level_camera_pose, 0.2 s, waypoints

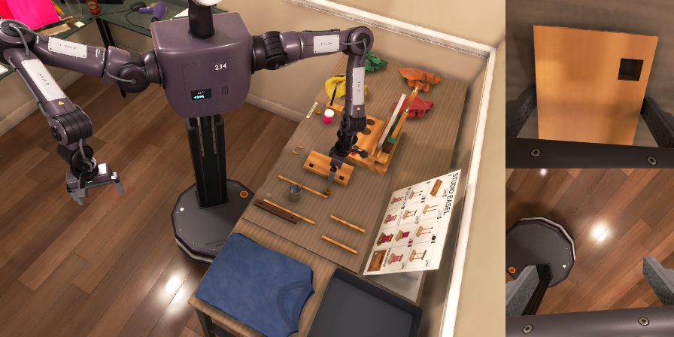R -436 906 574, 0 100 0, -95 0 -30, 110. L 401 1187 911, 0 100 0, -46 0 -89, 110. Base. Camera 2000, 3 80 61, 100 -3 0
R391727393500600500405500470110 L600797478500600500454500411110 B500500500

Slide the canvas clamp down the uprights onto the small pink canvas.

hold
